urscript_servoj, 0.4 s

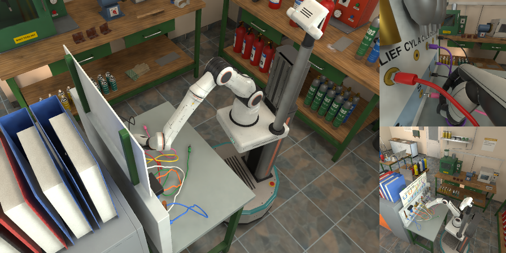R joints -12 35 102 121 -51 -1, 756 -6 62, 53 3 -85, 8 -100 1, 0, tips 24 56 156, 27 74 158, 9 64 89, -14 61 79, -31 59 72. Torso joints 540. Base. Camera 831 953 1409, -26 -58 -77, -92 39 1
servoj([-0.2167, 0.6136, 1.7828, 2.1108, -0.8920, -0.0254])
rq_move(255)
set_thumb([0.024, 0.056, 0.156])
set_index([0.027, 0.074, 0.158])
set_middle([0.009, 0.064, 0.089])
set_ring([-0.014, 0.061, 0.079])
set_little([-0.031, 0.059, 0.072])
set_torso([0.540])
set_base([0.000, 0.000, 0.0000])

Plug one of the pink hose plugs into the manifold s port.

servoj([-0.2194, 0.6234, 1.7637, 2.1232, -0.8968, -0.0365])
set_thumb([0.025, 0.065, 0.151])
set_index([0.028, 0.065, 0.153])
set_ring([-0.015, 0.062, 0.079])
set_little([-0.030, 0.059, 0.073])
set_base([0.000, 0.000, 0.0002])
